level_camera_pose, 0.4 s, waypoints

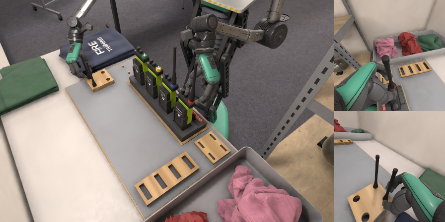R -378 719 793, 36 90 -22, -43 -5 -90, 29, tips 15 25 124, 24 69 126, 6 69 125, -10 40 66, -22 39 59. L 87 555 503, -44 88 -20, -67 -17 72, 35, tips 15 -22 124, 24 -71 125, 6 -72 125, -10 -40 66, -21 -39 60. Base. Camera 786, 0 79 62, 100 0 0
R405680448536590478457495410029t500500500i500500500m500500500r500500500l500500500 L522639376456588480433483572035t500500500i500500500m500500500r500500500l500500500 B500500500

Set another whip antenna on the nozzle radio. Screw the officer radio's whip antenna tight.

R406683448537590479458496409018t500506500i500491500m500494500 L522639376454588486442483580023t500494500i500506500m500506500
